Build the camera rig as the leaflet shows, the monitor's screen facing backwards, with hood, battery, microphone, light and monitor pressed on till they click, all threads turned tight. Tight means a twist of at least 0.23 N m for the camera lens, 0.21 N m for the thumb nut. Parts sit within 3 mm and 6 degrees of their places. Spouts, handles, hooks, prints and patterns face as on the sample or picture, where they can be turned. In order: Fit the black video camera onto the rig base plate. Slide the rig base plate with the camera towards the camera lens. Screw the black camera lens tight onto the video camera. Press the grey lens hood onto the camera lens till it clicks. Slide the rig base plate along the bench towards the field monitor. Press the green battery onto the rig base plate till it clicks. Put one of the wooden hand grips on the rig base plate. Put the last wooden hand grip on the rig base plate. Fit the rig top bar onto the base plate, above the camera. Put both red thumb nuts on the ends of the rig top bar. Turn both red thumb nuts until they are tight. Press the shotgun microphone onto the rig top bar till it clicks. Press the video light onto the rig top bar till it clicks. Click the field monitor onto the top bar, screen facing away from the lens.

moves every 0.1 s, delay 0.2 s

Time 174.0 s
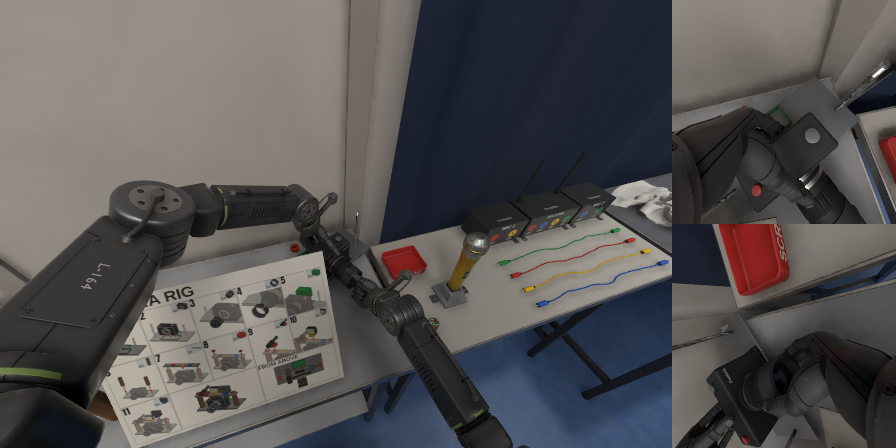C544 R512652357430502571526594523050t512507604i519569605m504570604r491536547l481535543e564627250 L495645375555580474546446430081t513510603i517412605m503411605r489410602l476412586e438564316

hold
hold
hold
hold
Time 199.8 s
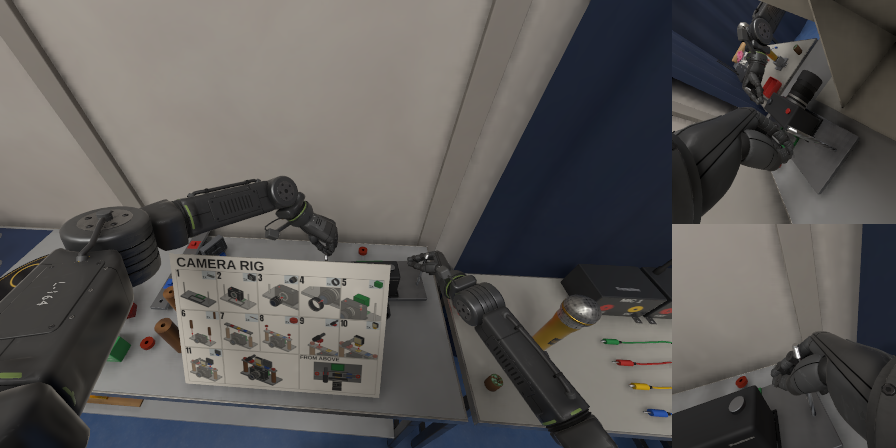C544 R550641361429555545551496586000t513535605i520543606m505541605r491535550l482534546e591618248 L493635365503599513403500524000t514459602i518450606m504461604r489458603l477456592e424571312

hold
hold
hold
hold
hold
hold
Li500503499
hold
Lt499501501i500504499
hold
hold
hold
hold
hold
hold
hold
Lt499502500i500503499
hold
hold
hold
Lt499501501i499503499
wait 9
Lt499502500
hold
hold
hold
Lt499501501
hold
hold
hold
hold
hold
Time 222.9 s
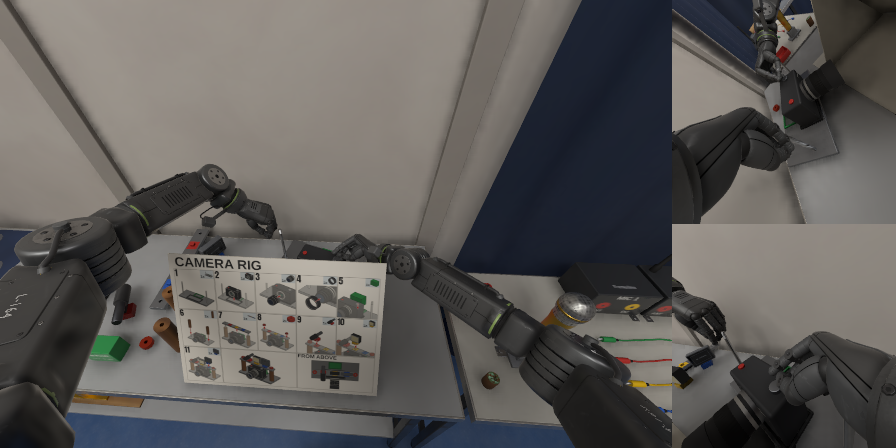C544 R502639366418557499496496600000t514539598i523543606m504530596r491536547l482535543e580602284 L449634380500599511400500499000t513456601i519453605m503458605r489458603l477457592e412572308

Ri496492496r500501499l500500499 L513501500
Rt501510496i496493496m499503504 Li498511495
Rt501509497 Lt502489493i498510496
Rt501506498i497495498m499504504r500501499l500501499 Lt502491494i499509497
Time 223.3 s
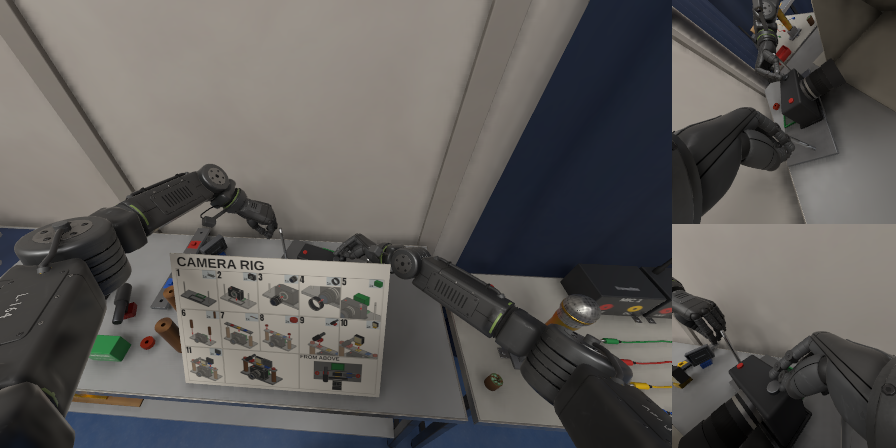C544 R503639366418557499496496600000t513546597i521538604m505530597r491536548l482535543e582602283 L453635380501599511400501501000t513456601i519454605m503458605r489458603l477457592e415572308

R500494498t500498501i499499500m500507505r500501498l500501498 L494492498t500499499i500505499m500502499
R502485498t499490505i500503502m500510507l500501499 L485483499500499500500t499508502i500500501m501500500
R506476499t499490504i499502501r500499501l501500501 L483476498501494499500i499499500m500499500
R510471501501499500500m500507504r500499503l501499503 L487475496502487498500t499505501m500499500
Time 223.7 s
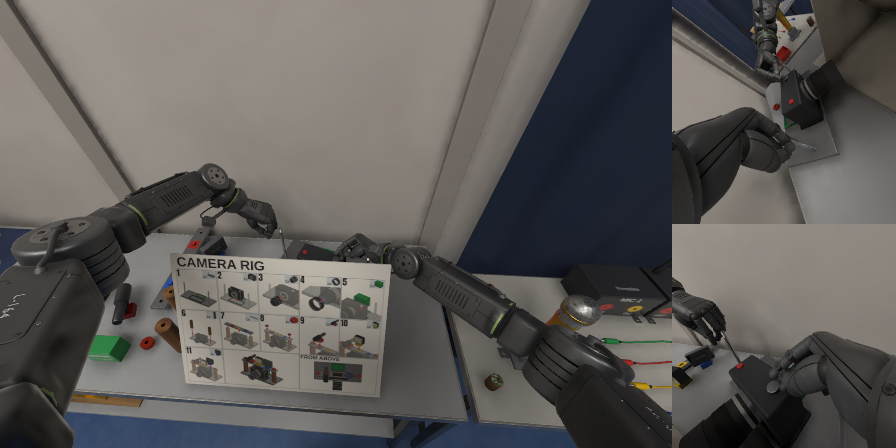C544 R503637366418557499496496600000t514544599i522542605m504534600r491537546l481536542e583601282 L451632379501599512400501500000t513460601i519453606m504458604r489458603l477457592e413571307

R518469506501496498500r500499503 L497479493504481496500
R527470512502493495500i500499500r500499503l501499502 L507485491505477495500i500501500
R535471518502490494500l500499502 L513490490505475494500t499508502i500500501m500499501
R539473521503489493500t498492502 L517493489506475494500t499505502i500504500m500501501e476490482
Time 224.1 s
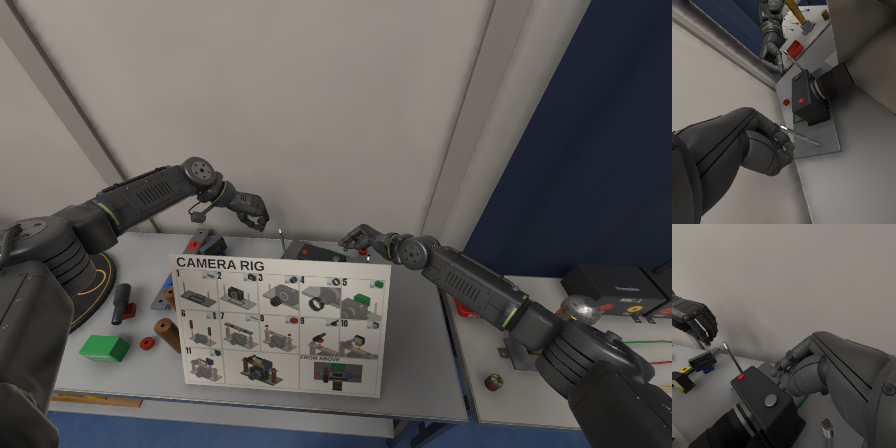C544 R508629368419559497493495600000t514544599i522542606m504534600r491535549l482534545e587597284 L449626379501599515401504483000t513463602i518453605m503458604r489458603l477457592e404568302

R536475519503489494500m500507504l500500501 L517494490505475493500t499503502i500505500e482488487
R529478515503491495500 L517494490504475493500
R520485509502494496500 L517493491503475491500t500498501
Rt497492502 L517493493501476490500t501497501
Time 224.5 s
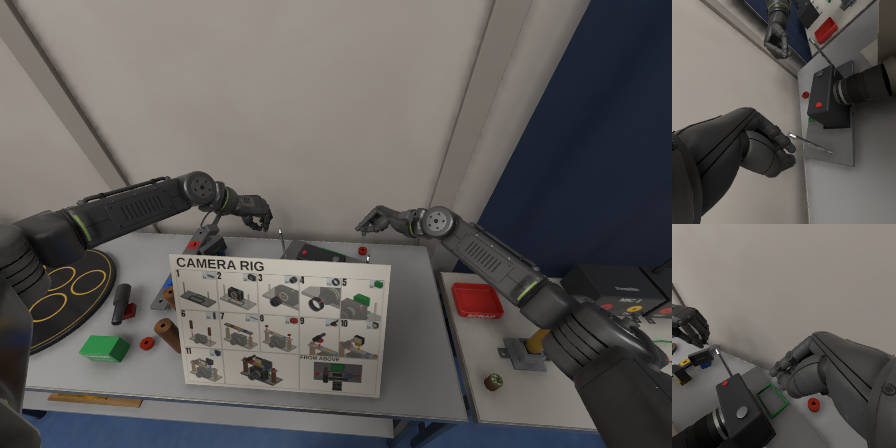C544 R519622374424564490481493598000t514543599i522542606m504533600r492535550l482534546e588592287 L454625376502598521410511457000t512468604i518457606m503458605r489458603l477457592e397564296

R505496501500498499500i501500500 L515494495498476489500t501496501i499501500
L514494496496477488500t502493497i499505498m500502498
L513495498494478487500t502490496i499506497
L511495500493479486500t501495498i500503499m500501499
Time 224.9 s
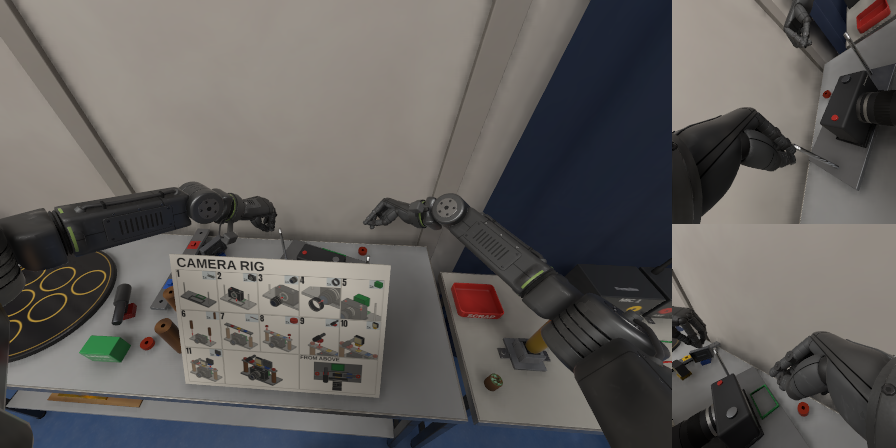C544 R522620375426566488477493597000t514542598i523542606m504533600r492535550l482534546e587590288 L459623375507597521426519435000t512465605i518458605m503458605r489458603l477457592e395561295

L510496501491480485500
Ri500501500 L509496502490480485500i500501500
L507497503489481484500t501496499i500501500
L506497505489482484500
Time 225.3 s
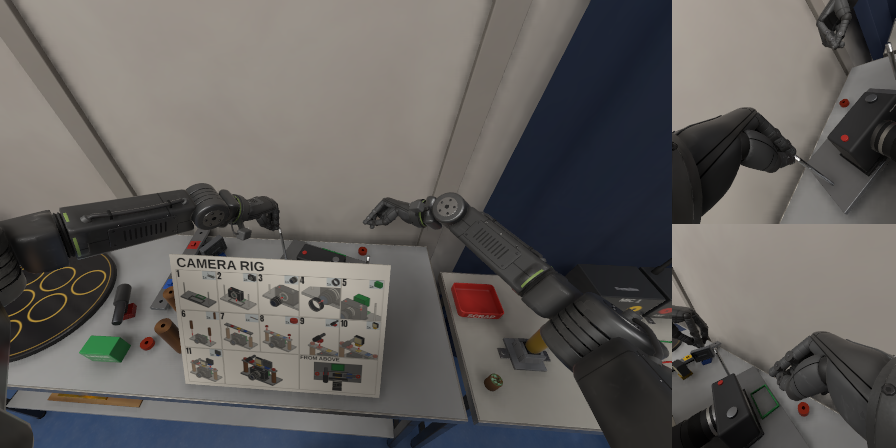C544 R522620375426566487477493597000t514542599i523542605m504533600r492535550l482534546e587590288 L462622375518597515446522419000t512465604i518459605m503458605r489458603l477457592e395562295

L505498505488483483500
Rt496493502 L505498505488484483500
L504498505488485483500
L503498505488486484500
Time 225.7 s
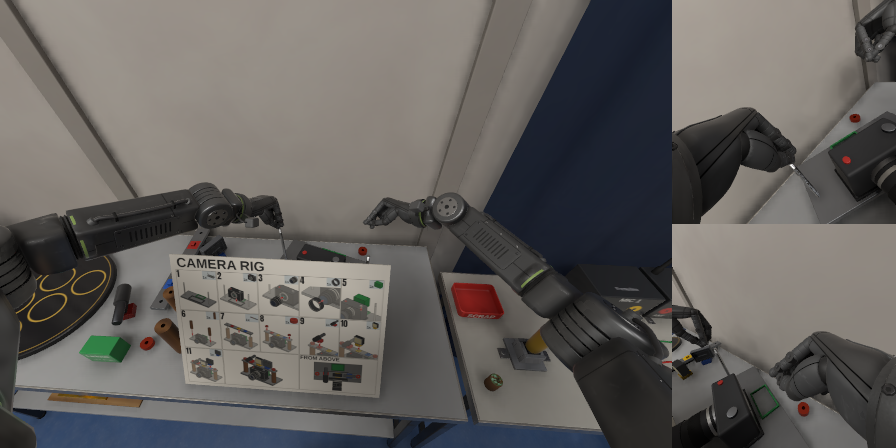C544 R522620375426566487477493597000t514541599i523541605m504533599r492535550l482534546e587590288 L464621377533594507467519408000t512465605i518458605m503458605r489458603l477457592e396564296

L503498505490488486500e506502506
Ri501502501 L502499504492490489500
Rt496493501 L502499502495494493500
hold
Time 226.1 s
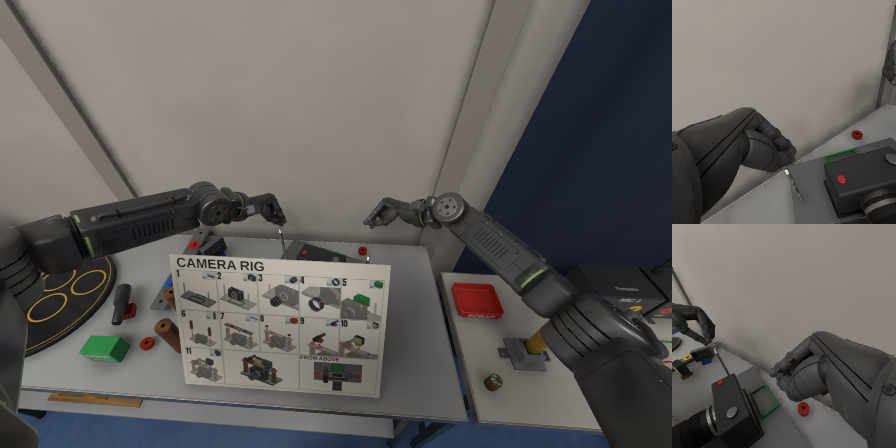C544 R522620375426566487477493597000t514541598i523542606m504533599r492535550l482534546e587590288 L466621379548588502484511402000t512465605i518458605m503458605r489458603l477457592e397565297

Ri501501500
hold
hold
Rt495485503i499502501m500509505r500499505l501499504
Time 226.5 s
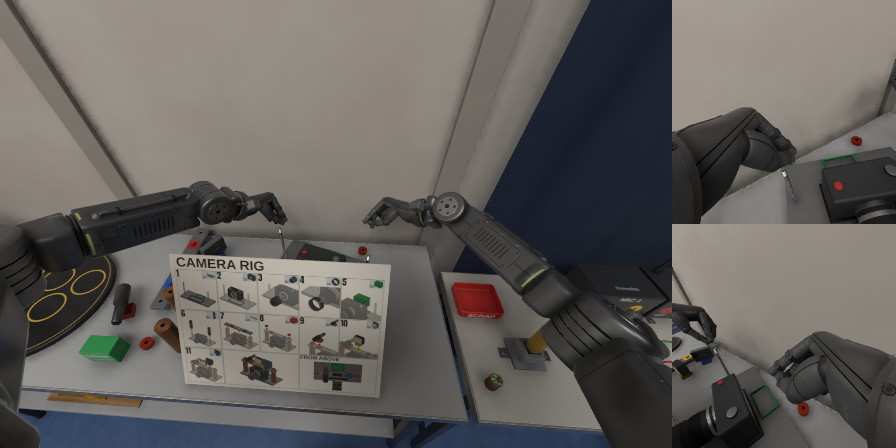C544 R522620375426566487477493597000t514539598i524543606m504534601r492535550l482534546e587590288 L466620379550587501486510402000t512465605i518458605m503458605r489458603l477457592e397565297

Rt495487503i499501500 Li499502499
R501500499t496489503i498500500 L502499498
Rt499495502i498499500m500501501l500500501
Rt501498502i499499500
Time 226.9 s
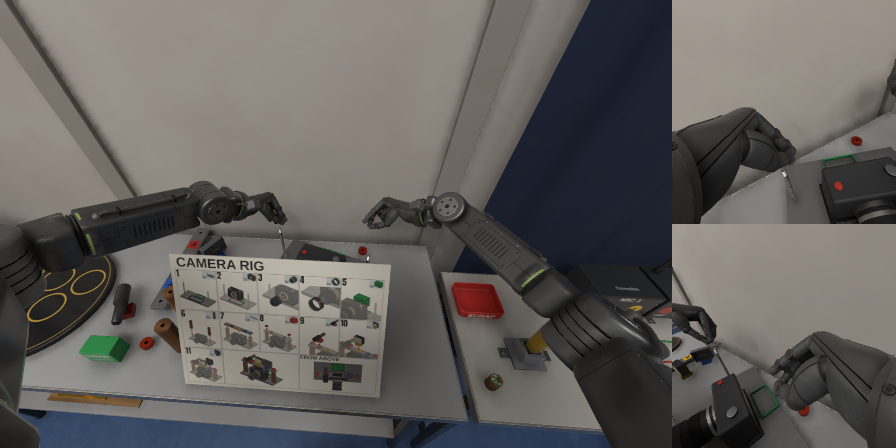C544 R522620375426566487477493597004t509527601i523544606m504543605r492534555l482533550e587590288 L466620379550587501486510402000t511466605i518459605m503458605r489458603l477457592e397565297

Rt501500502i499498500 Lt501496498i501500500
Rt502504500i498495499m500497498
Rt503513496i497492497m500493496r500500498l500500498
Rt504521492i496489495m500489493l501500498 Lt501495499
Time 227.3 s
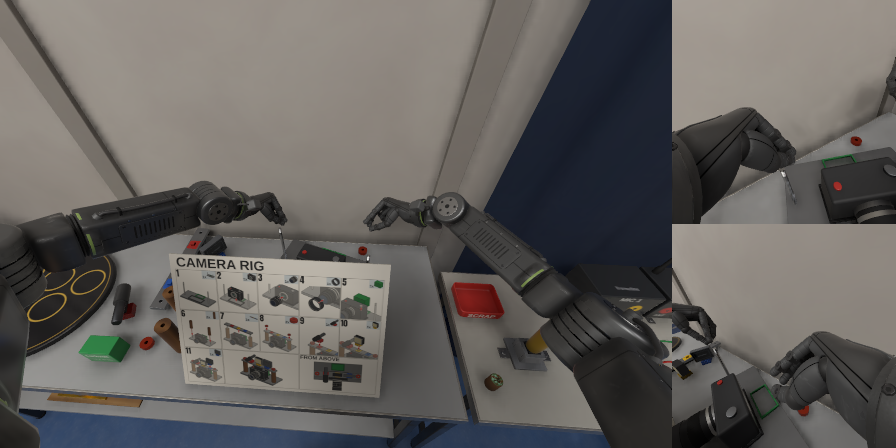C544 R522620375426566487477493597004t510526603i521542605m504542605r492534555l482533550e587590288 L466620379550587501486510402000t511466604i518460605m503458605r489458603l477457592e397565297

Rr500500498l501500498 Lt501495499
Ri497494497r500500498l501500498 Lt501498499i501496501m500500501
Ri497495498m500494497r500500498 Lt500510502i501482504m500491503r501503496l501501499
Rr500500498l500500498 Lt499528502i502465503m499474504r503512481l506509492
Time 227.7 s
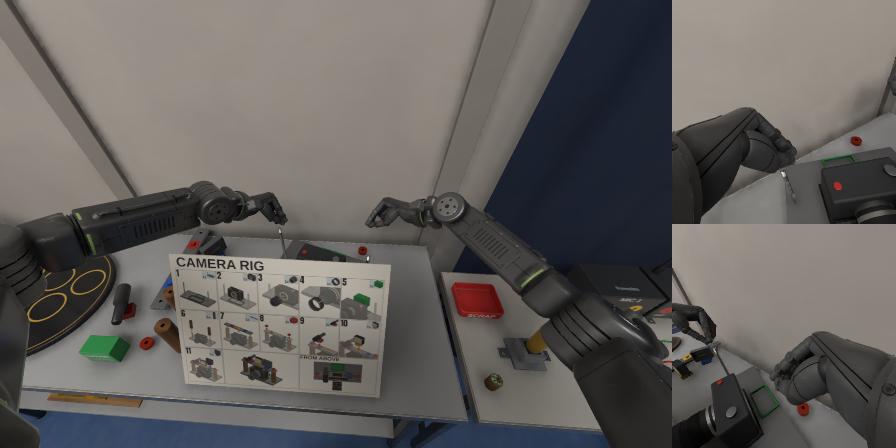C544 R522620375426566487477493597000t512535600i520537604m504537603r492534553l483533548e587590288 L466620379550587501486510402000t511466604i519459605m503458605r489458603l477457592e397565297

Rt501512495r500500498l500500498 Lt501538500i501461500m501464502r503512465l509514476
Rm499494496r500500498 Lt502532498i500468496m502467499r501505463l505510465
Rt501512494r500500498l500500498 Lt502520497i499483496r499496474l501501470
Ri498495498r500501498l500501498 Lt501511498i500491498m502487497r499495489l498496483
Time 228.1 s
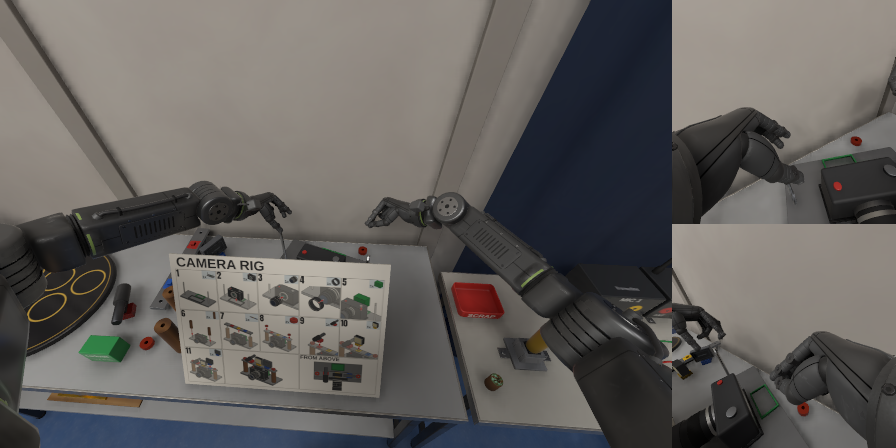C544 R522620375426566487477493597000t512535600i520537604m505538603r492534550l482533545e587590288 L466620379550587501486510402065t512500606i520420607m504424609r493472567l484471569e397565297

Rt501512494m498495497r500501498 Ll499497493
Ri498496498m498496497 Lm500495498
Rt501506497i499499500m497499499r500501498l500501499 Lm500498499r500499499
Rt500497500i500503501m498502501l500501498 Li500498499l500500499 B499504496
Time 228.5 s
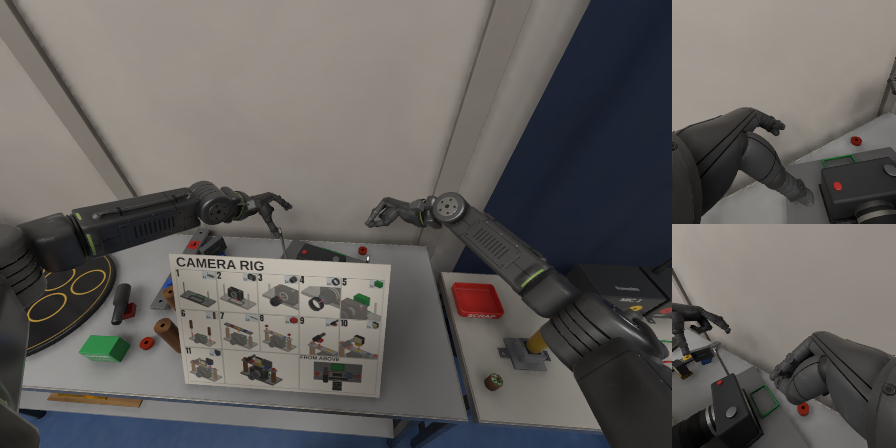C544 R522620375426566487477493597000t513535600i521537604m505538603r492535548l482534544e587590288 L466620379550587501486510402081t513510603i520413605m505411606r492467556l482467551e397565297

Rt500493502i501505502m501504503l500501499 B496513486
Rm501504502r500501501l500500501 B493525474
Rt500498501i501502501m501501501r500500503l500499503 B490536463
Rt501509497i498496498m500495497 B488545454
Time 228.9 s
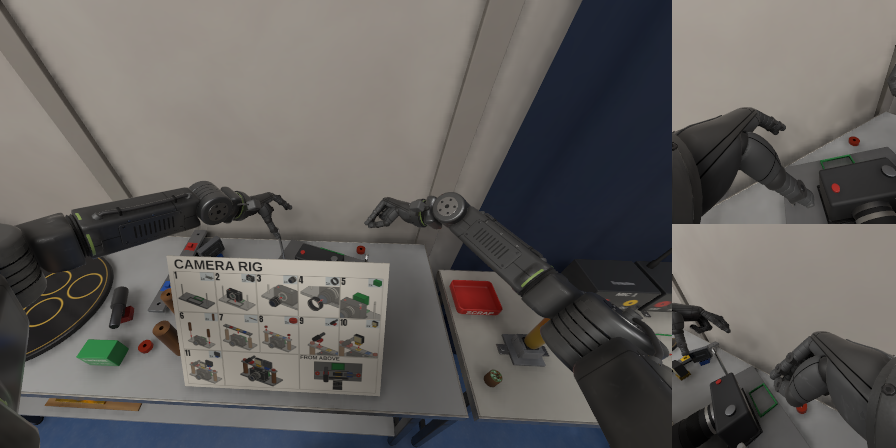C544 R522620375426566487477493597000t512530602i521541605m504541605r492536547l482535543e586590289 L465620378549587501486510402081t513511603i520414605m505410605r492466555l482467550e396565295

Rt502518493i497491496m500490494r500500501l501500501 B486552446
Rt502517493i497492496r499500499l500501499 B485558440
Rt501508498i498497499m500496498r499501498l500501498 B485561436
Rt500498501i499501501m499501500 B485562435
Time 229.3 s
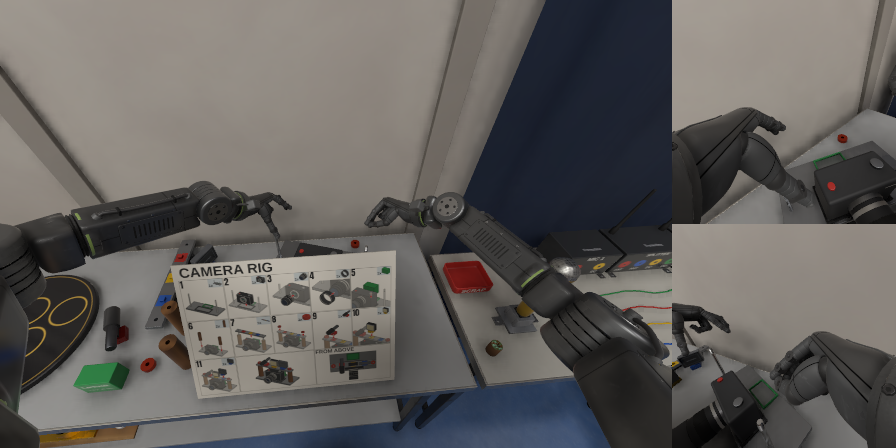C544 R522620375426566488477493597000t513536600i521538604m506538603r492535549l482534544e587590289 L466620379550587501486510402081t513511603i520414605m505410605r492466555l482467550e397565297

Rt499494502i499503501m499503501r500501498 B485561437
Rr500500501l501500501 B485557441
Rt500496501r500499502l501499502 B487552446
Rt501500500i500501500m500499500r500499503 B488545453
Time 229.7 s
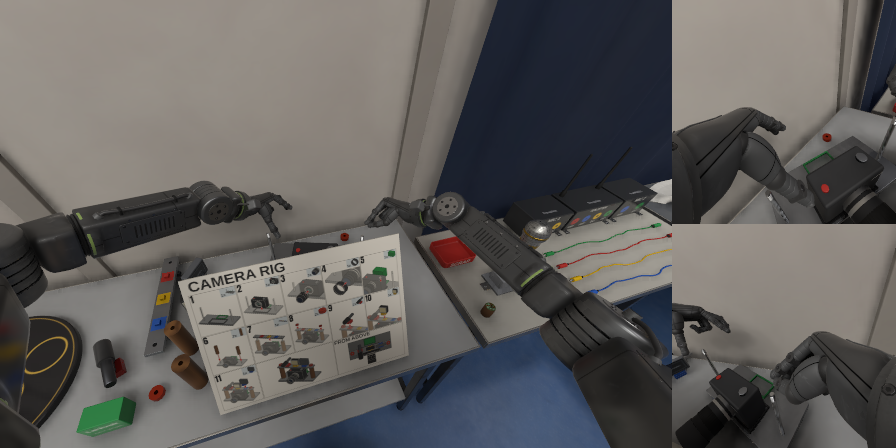C544 R523620376426566488477493597000t512531602i520539605m505541604r491536548l482535543e589590291 L467620379550587501486510402081t513511603i520414605m505410605r492466555l482467550e400565296

Rt502510496i499496498m499494497l500499502 B490536463
Rt503518492i498493496m499491494r500500499l501500500 B493525474
Rt503516493m500493495l500501499 B497513485
Rt502505498i499500500m500498499r500501498
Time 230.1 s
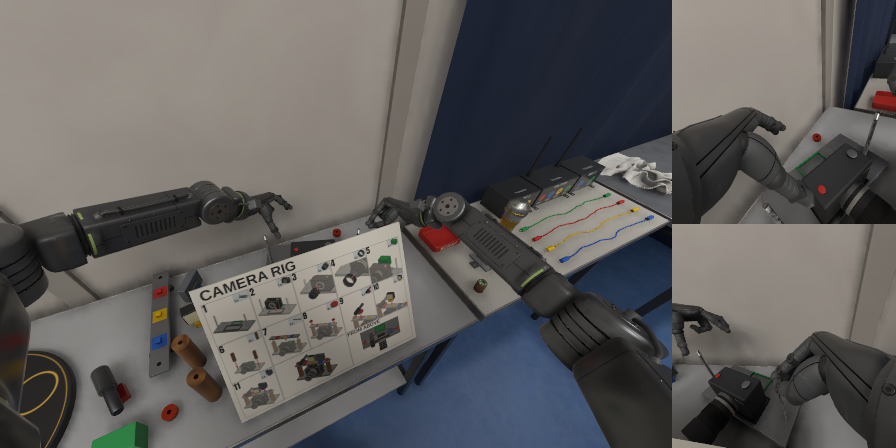C544 R523620376426566488477493597000t512533601i519537603m504538603r491535550l482534545e588590289 L467620379550587501486510402081t513511603i520414605m505410605r492466555l482467550e399565297

Rt500495501i500505502m499503502r500501498l500500498
Ri500503501l500500499
Rr500499501l500500501
Rt500501500i500499500m500499500r500499502l500500502
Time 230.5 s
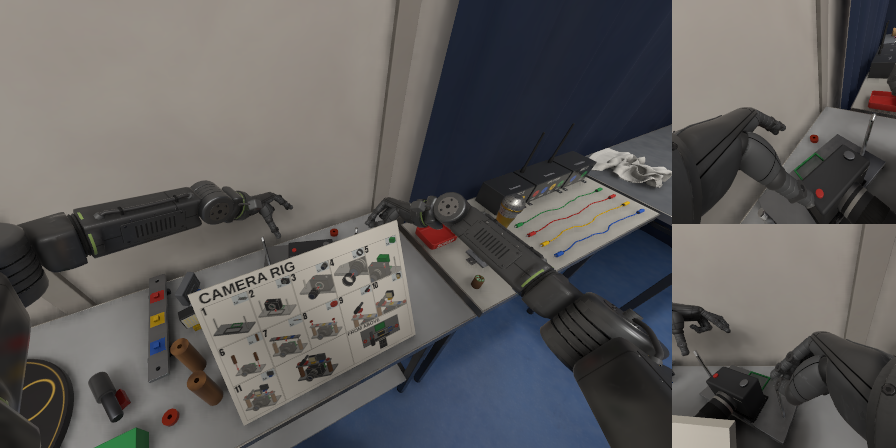C544 R522620375426566487477493597000t513531601i520540605m504540604r491536547l482535543e586590288 L466620379550587501486510402081t513511603i520414605m505410605r492466555l482467550e397565297

Rt501511497i498495498m500495497r500499502
Rt503519493i497491496m499491495r500500501l501500500
Ri497492496m499492495r500501499l501500499
Rt501508497i498497498m499496498r500501498l500501498
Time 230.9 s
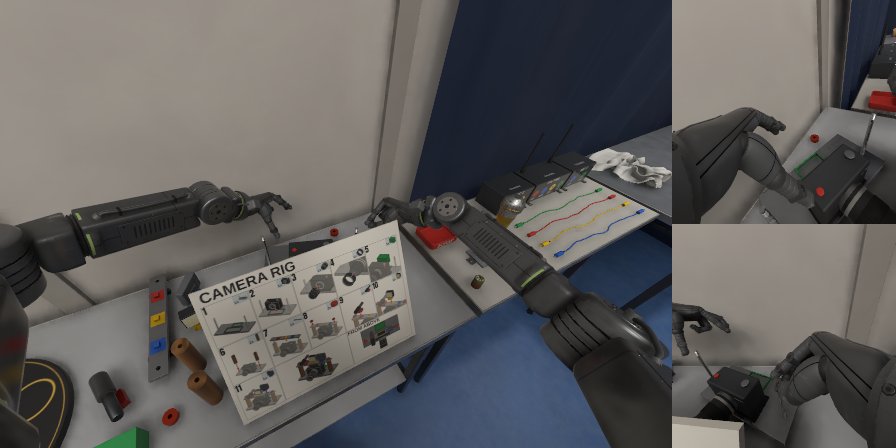C544 R522620375426566487477493597000t513534601i520538604m505538603r492535550l482535545e587590288 L466620379550587501486510402081t513511603i520414605m505410605r492466555l482467550e398565297

Rt500498501i499502501m499501501
Rt500495501i500502501m499503501r500500498
Rr500499500l501499501
Rt500497501r500499502l501499502
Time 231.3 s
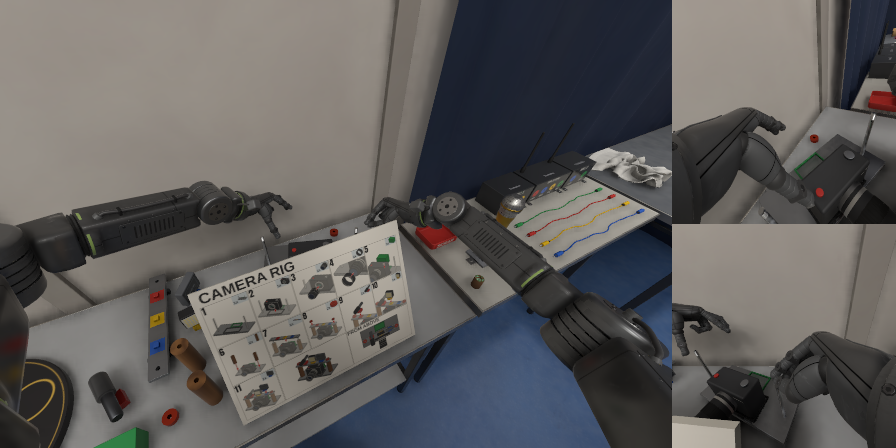C544 R522620375426566487477493597000t513533602i521541605m505539604r492536547l481535543e587590288 L466620379550587501486510402081t513511603i520413605m505410605r492466555l482467550e397565297

Ri499500500
Rt501508498i498496498m500496498r500500502l500499502
Rt502517494i497492496m499492496l500500501
Rt502518493i497491496m499492495r500501499l500500499
Rt501507498i498496499m500497499r500500498
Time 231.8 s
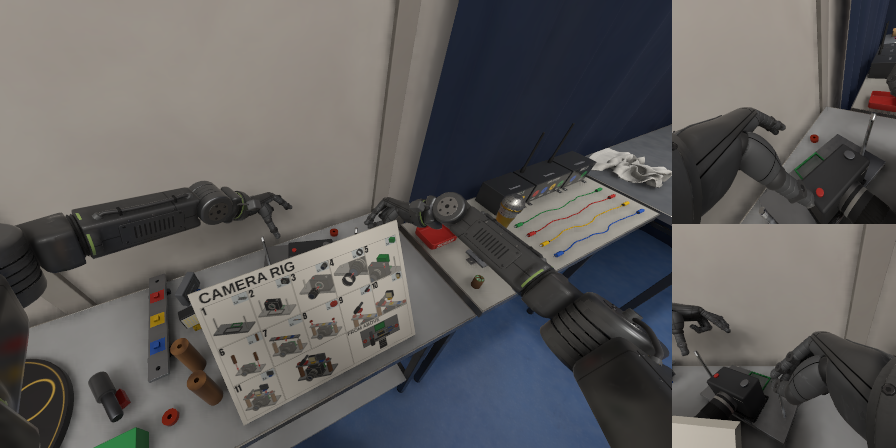C544 R522620375426566487477493597000t513533602i520539605m505539604r492535550l482534545e587590288 L466620379550587501486510402081t513511603i520413605m505410605r492466555l482467550e397565297

Rt500495502i499501501m501503502r500501498l500501498
Rt499494501
Rr499500500l501500500
Rr500499501l501499501
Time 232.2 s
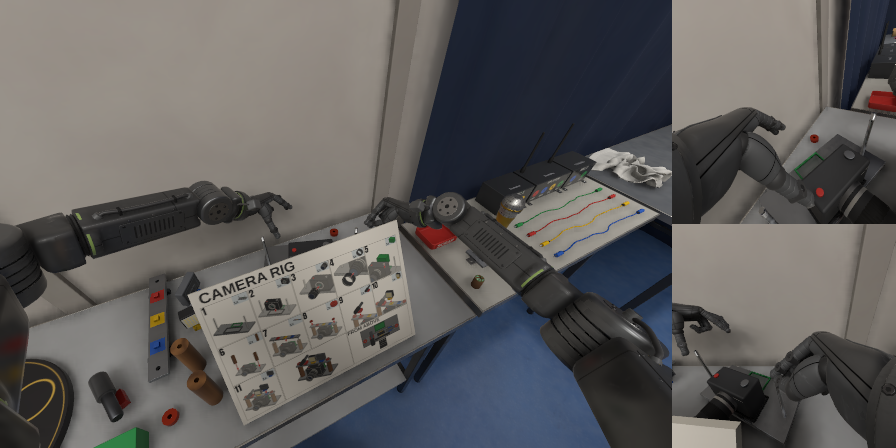C544 R522620375426566487477493597000t514535602i520541605m504538604r492536548l482535544e587590288 L466620379550587501486510402081t513511603i520413605m505410605r492466555l482467550e397565297

Rr500499502l500499502
hold
Rt501505500i499498499m500498499r500500502
Rt502514496i498494497m500494496r500500501
Rt502518493i497492496m500492495r500501498l501501499
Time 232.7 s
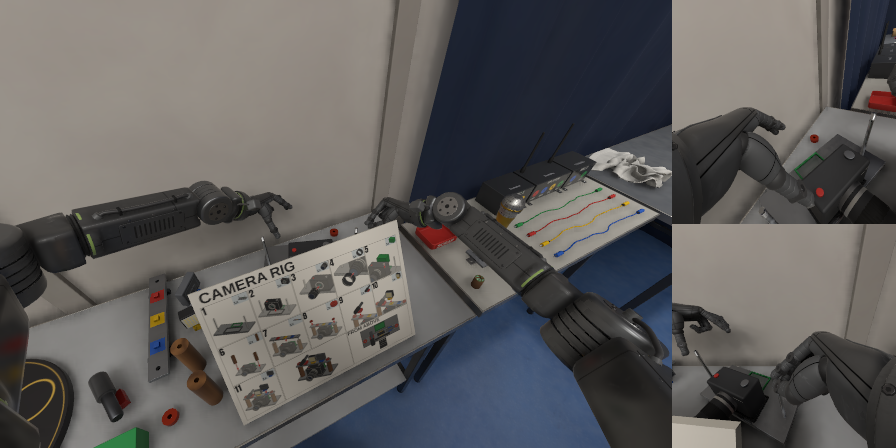C544 R522620375426566487477493597000t513531602i519539604m505539604r492535550l482534545e587590288 L466620379550587501486510402081t513511603i520413605m505410605r492466555l482467550e397565297

Rt501508497i499497498m500497498l501501498
Rt501498500i501502501m500502501
Rt501497500r500500499l500500499
Rr500499500l500499501
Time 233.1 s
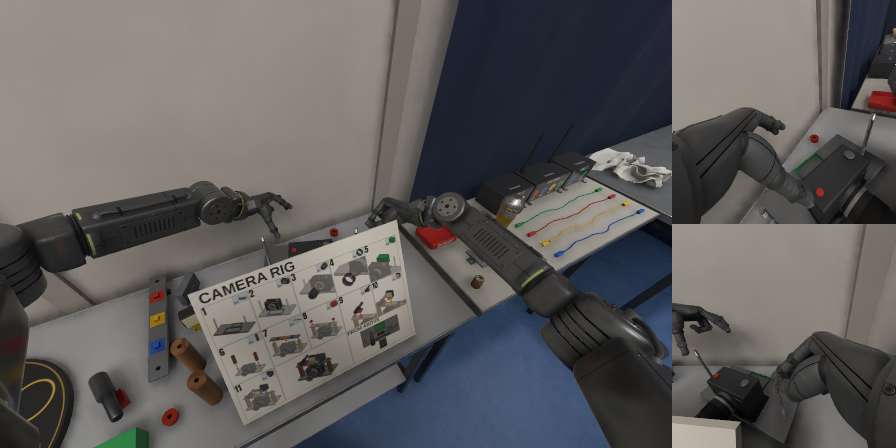C544 R522620375426566487477493597000t513533603i520540605m505539604r492536548l482535544e587590288 L466620379550587501486510402081t513511603i520412605m505410605r492466555l482467550e397565297

Rr500499501
Rt500506499i499497499m500497499r500499502l500499502
Rt501515495i498493497m499493496r500500501l500500501
Rt502517493i497491496m499492495r500501499l500501499
Rt501507497i499496498m500497498r500500498
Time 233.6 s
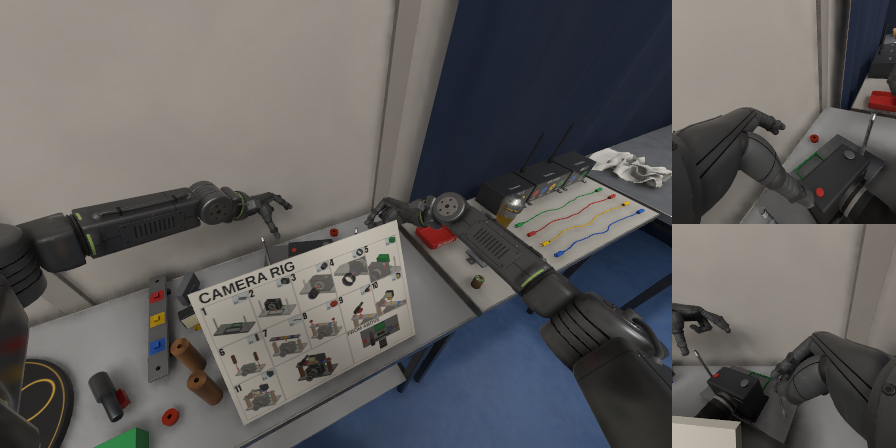C544 R522620375426566487477493597000t513533602i520539605m505539604r492535550l482534545e587590288 L466620379550587501486510402081t513511603i520412605m505410605r492466555l482467550e397565297

Rt500496501i500501500m501502501r500501498l500501498
hold
Rr500500501l500500501
Rl501499502
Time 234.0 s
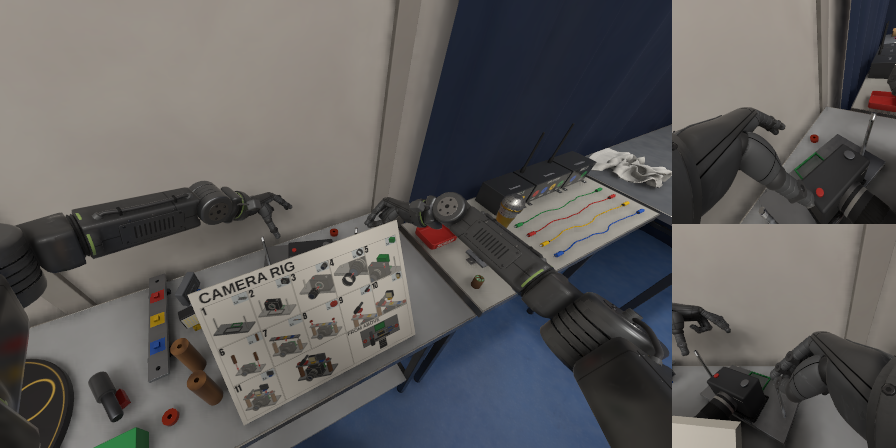C544 R522620375426566487477493597000t513533602i521540605m505539604r492536548l482535543e587590288 L466620379550587501486510402081t513511603i520412605m505410605r492466555l482467550e397565297

Rt499500500r500499502
hold
Ri499499500r500500501l500500501
hold
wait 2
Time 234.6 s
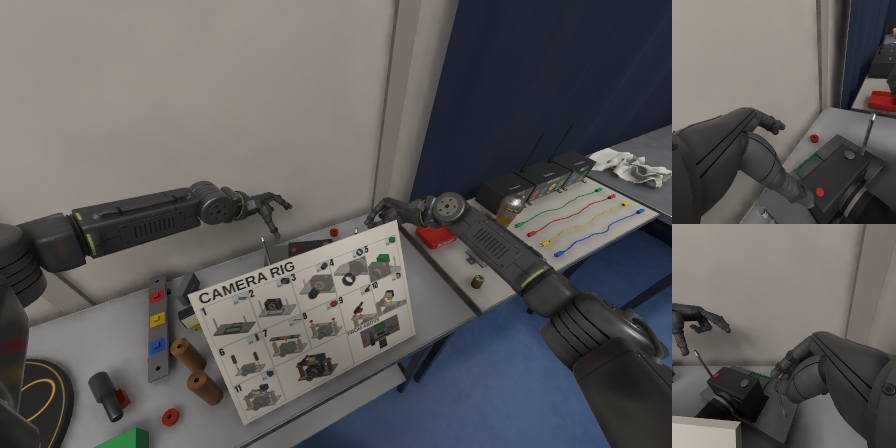C544 R522620375426566487477493597000t513532603i520540605m505540604r492535550l482534546e587590288 L466620379550587501486510402081t513511603i520412605m505410605r492466555l482467550e397565297

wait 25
L495504496498500497500t499494501i500502500m500502500
L488509493496500493500t499488501i500508500m500507500
L479515490493499488500t500484501i500511500m500512500
L473519488491499485500t500487500i500509499m500512500
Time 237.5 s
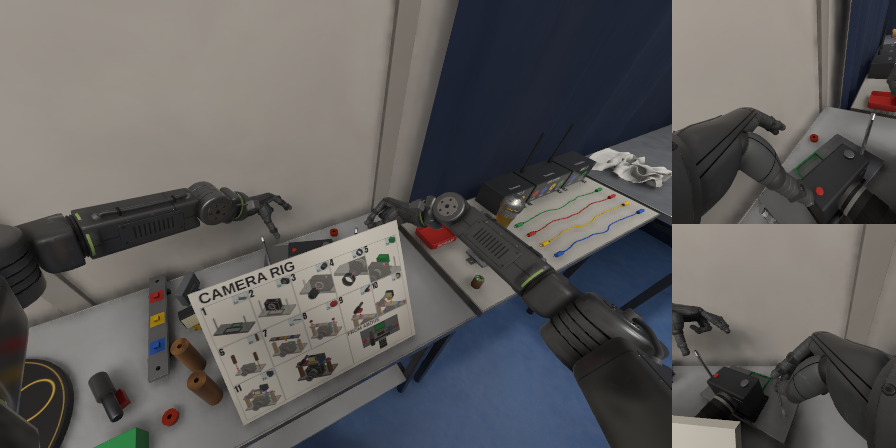C544 R522620375426566487477493597000t513532603i520540605m505540604r492535550l482534546e587590288 L465622378552585500486508401078t513505604i520416606m505413605r492466555l482467550e397565296

L470520489491499483500t500494500i500509500m500512500
L471520490491499483500t500494500i500505500m500510500
L472517493492499484500i500505500m500505500
L475516495492499485500i500499500m500499500
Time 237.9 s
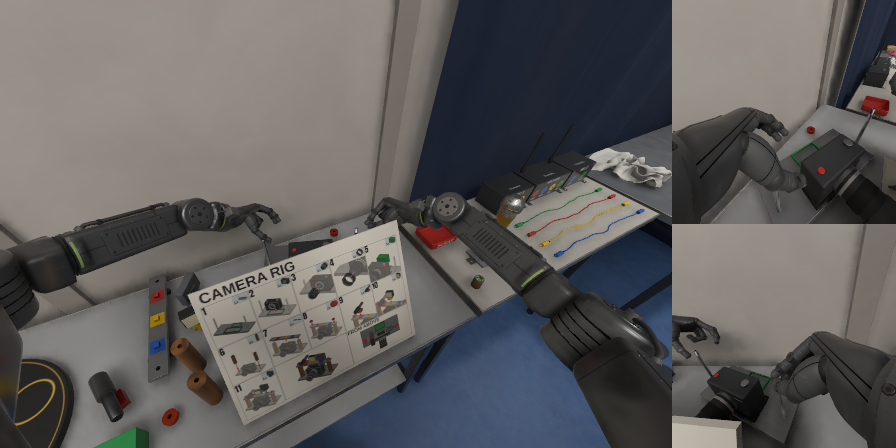C544 R522620375426566487477493597000t513532603i520540605m505540604r492535550l482534546e587590288 L457628375566575492488501401052t513493604i520428605m505428605r492466555l482467550e394573291

L478516497493499486500t500490499i500503500m500503499r500500499l500500499
L483518497494499487500t500499500m500502500r500501500l501500500
L497521497495499491500t500492500i500506500m500505500r500500499l501500499
L512523495497500494500t500504500i500501500m500501500r500500501l501500500
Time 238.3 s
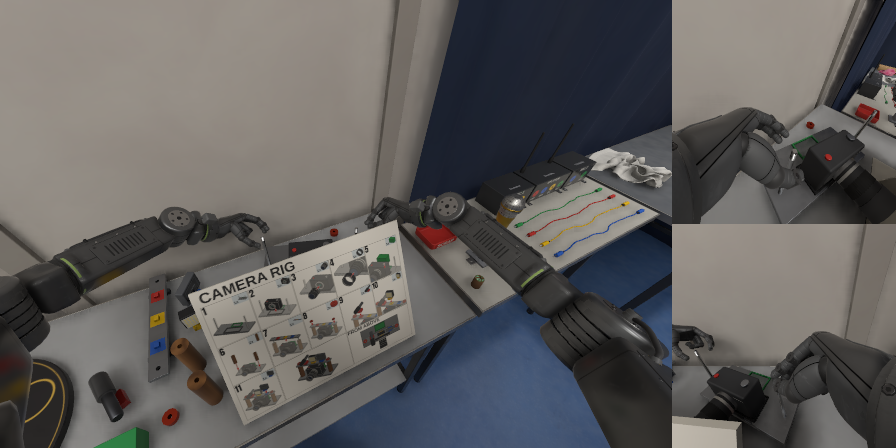C544 R522620375426566487477493597000t513532603i520540605m505540604r492535550l482534546e587590288 L449633374577563487488494401041t513485604i520431605m505431605r492466555l482467550e394581288

L521521494t500504500
L523518494m500499500l500500501
L516511496
L509506497
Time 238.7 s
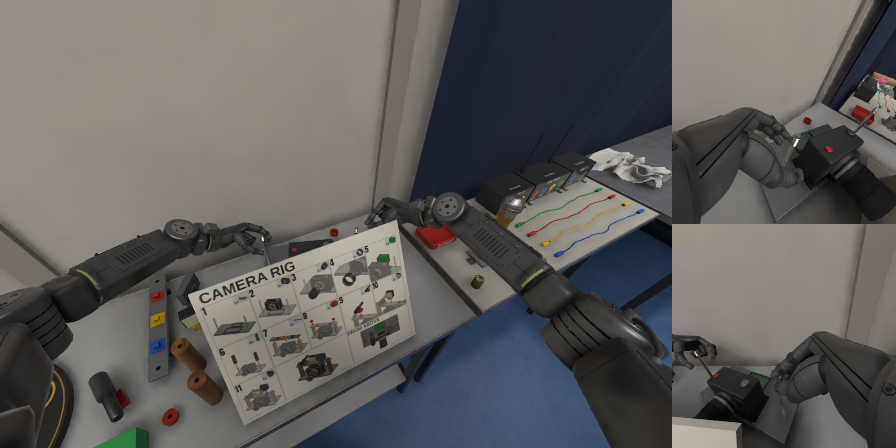C544 R522620375426566487477493597000t513532603i520540605m505540604r492535550l482534546e587590288 L454640373580558485488492401044t513488604i520432605m505432605r492466556l483467550e398587288

hold
Lt500497500i500503500m500502500
Lt500495500i500505500m500505500
Lt500495500i500505500
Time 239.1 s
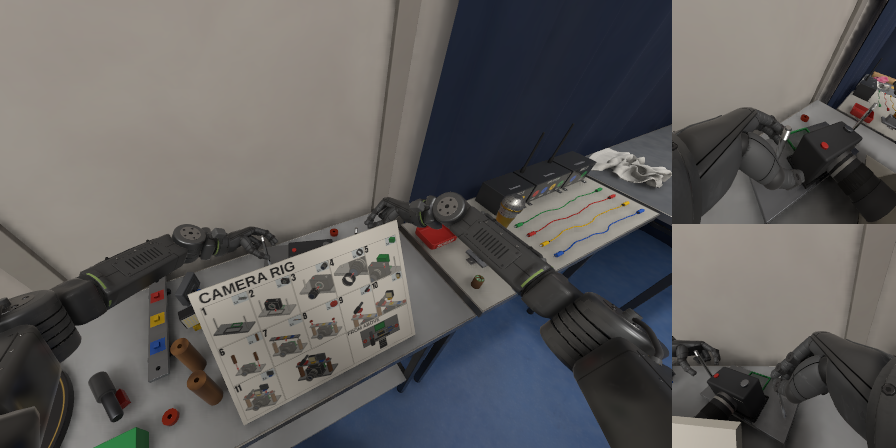C544 R522620375426566487477493597000t513532603i520540605m505540604r492535550l482534546e587590288 L456641372580558486488492401042t513488604i520434605m505433605r492466556l482467550e399588288

Lt500495500i500505500m500505500
Lt500496500i500505500m500505500
Lt500496500i500505500
Lt500496500i500505500m500504500
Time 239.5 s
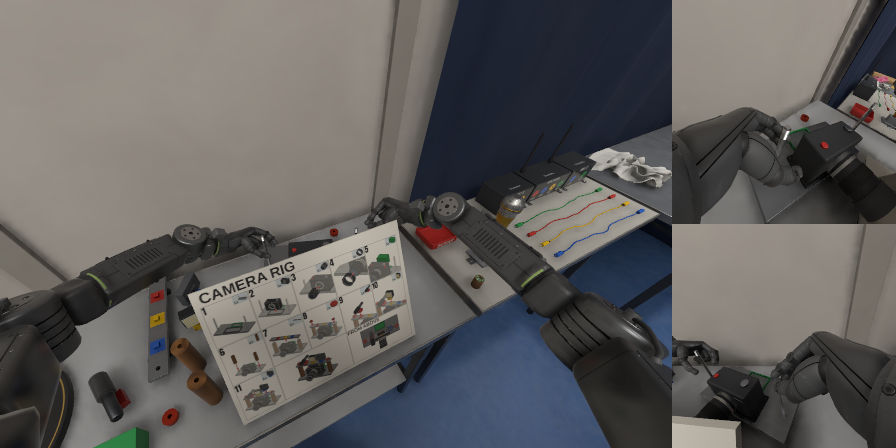C544 R522620375426566487477493597000t513532603i520540605m505540604r492535550l482534546e587590288 L456641372580558486488492401030t513482604i520440605m505440605r492466556l482467550e399588288

Lt500496500i500505500m500504500
Lt500496500i500505500m500504500
Lt500496500i500505500m500504500
Lt500496500i500505500m500504500
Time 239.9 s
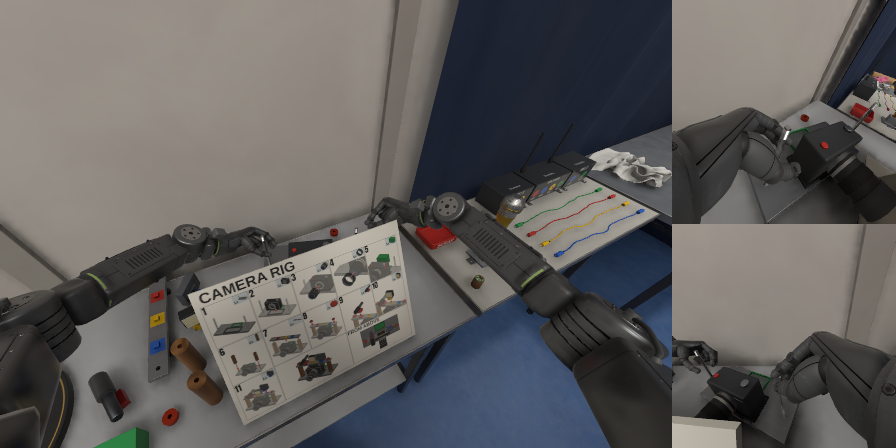C544 R522620375426566487477493597000t513532603i520540605m505540604r492535550l482534546e587590288 L456641372580558486488492401021t513478604i520445605m505444605r492466556l482467550e399588288

Lt500496500i500506500m500504500
Lt500496500i500506500m500505500
Lt500496500i500506500m500505500
Lt500496500i500506500m500505500
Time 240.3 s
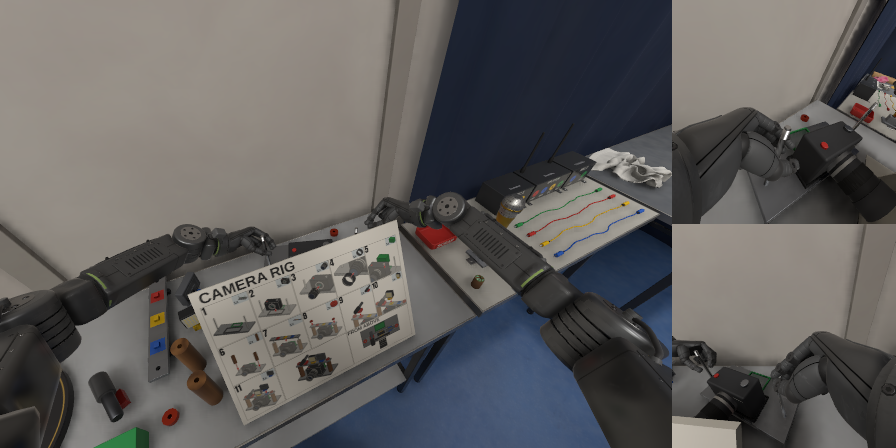C544 R522620375426566487477493597000t513532603i520540605m505540604r492535550l482534546e587590288 L456641372580558486488492401011t513474604i520452606m505449605r492466556l482467550e399588288

Lt500496500m500505500
Lt500495500m500505500
Lt500495500m500505500
Lt499495500m500503500
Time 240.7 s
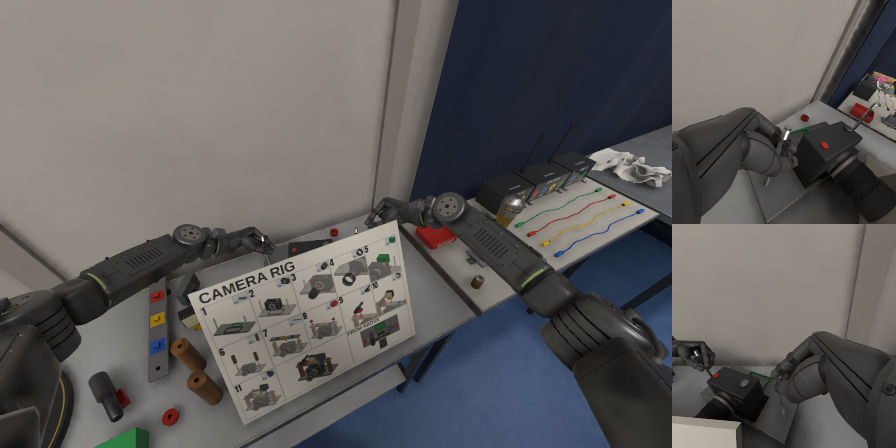C544 R522620375426566487477493597000t513532603i520540605m505540604r492535550l482534546e587590288 L456641372580558486488492401000t513469605i520458606m505455605r492466556l482467550e399588288

Lt500498500i500501500m500501500
Lt501491497i499505498m500504498r500500499l500500499
Lt502484494i498508497m499508496r500500497l500500498
Lt502480491i497510496m499510495
Lt501490496i498505498m500505498l501500498
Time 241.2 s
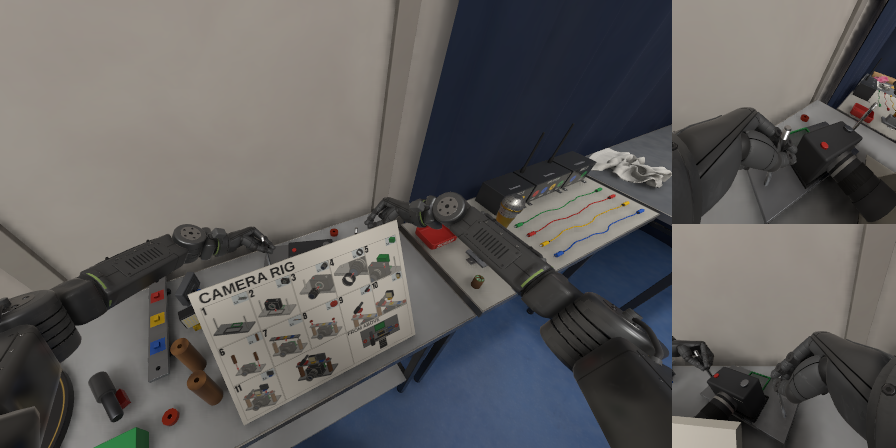C544 R522620375426566487477493597000t513532603i520540605m505540604r492535550l482534546e587590288 L456641372580558486488492401000t513465604i520459605m505458605r492466555l482467550e399588288

Lt501493497i498507497m500503498r500500498l501500498
L499499499t502484493i496511495m500507496r500500498
L490499497500499500500t503476487i495514493m499510493r500500498l500500498
L479499496500498500500t504474486m499511493r500500498l500500498
